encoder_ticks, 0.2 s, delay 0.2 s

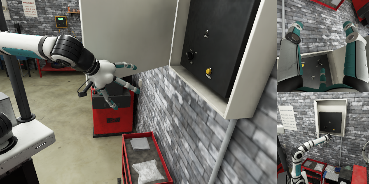R joints -16 2 87 47 72 -96, 529 320 1536, 12 76 -64, -30 65 70, 158, tips 0 -90 147, 86 -28 146, 52 73 147, -53 73 147, -85 -28 147. Torso joints 836. Camera 930 -168 1823, -48 76 -44, 83 56 5
1863,2073,3037,2581,2863,961,158,0,-90,147,86,-28,146,52,73,147,-53,73,147,-85,-28,147,836

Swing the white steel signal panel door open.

1734,1989,3089,2484,2780,1016,158,0,-90,147,85,-28,147,53,73,147,-53,73,147,-85,-28,147,836
